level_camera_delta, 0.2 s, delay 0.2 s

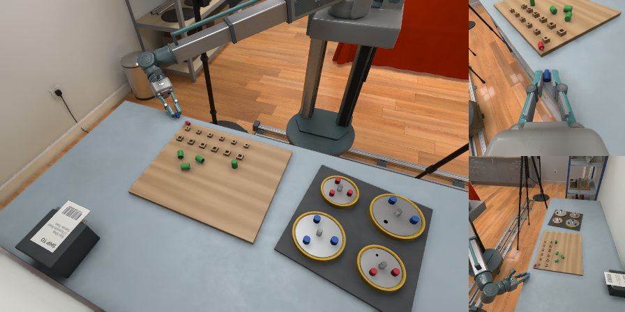R -262 616 772, 47 42 -78, -86 1 -51, 14. Base. Camera 633, -5 75 66, 100 7 0

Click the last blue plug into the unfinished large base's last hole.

R522472483505499504486 B500500500
